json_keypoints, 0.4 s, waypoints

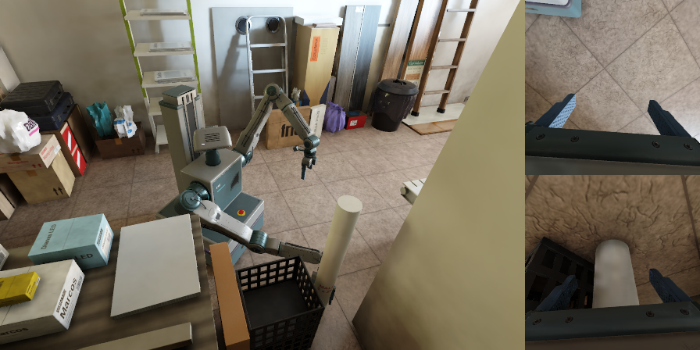R 759 -136 105, 10 -55 -83, 98 17 0, 110. L 450 379 451, 0 0 -100, 0 100 0, 110. Camera 803 -882 1416, -36 70 -61, 88 48 3
{"right": {"points": [747.5, -70.2, 204.6, 694.9, -147.4, 105.1, 823.0, -124.9, 104.9]}, "left": {"points": [450.3, 378.9, 571.3, 450.4, 443.7, 451.2, 450.3, 313.7, 451.4]}}

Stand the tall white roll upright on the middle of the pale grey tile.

{"right": {"points": [751.4, -90.0, 187.9, 703.5, -194.1, 113.8, 831.6, -171.7, 113.6]}, "left": {"points": [450.1, 378.8, 571.1, 450.3, 443.7, 451.1, 450.2, 313.7, 451.2]}}
